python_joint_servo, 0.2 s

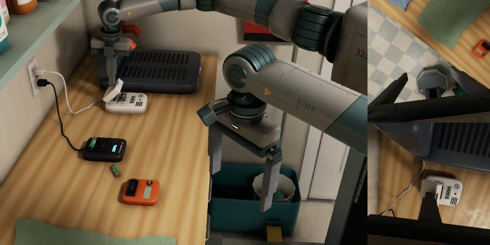R joints 104 94 -110 74 -91 80 -67, 394 -828 104, 5 -5 -100, -73 68 -7, 0. L joints 101 13 -85 92 101 -96 81, 576 -26 280, 0 0 -100, 0 -100 0, 128. Torso joints 776. Camera 1067 396 867, -52 -64 -57, -77 64 0
right.servo_j([1.821, 1.641, -1.927, 1.295, -1.591, 1.399, -1.163])
right.gripper.move(0.000)
left.servo_j([1.763, 0.221, -1.490, 1.611, 1.764, -1.684, 1.411])
left.gripper.move(0.128)
torso.move(0.776)

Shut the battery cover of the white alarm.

right.servo_j([1.792, 1.675, -1.944, 1.356, -1.573, 1.383, -1.138])
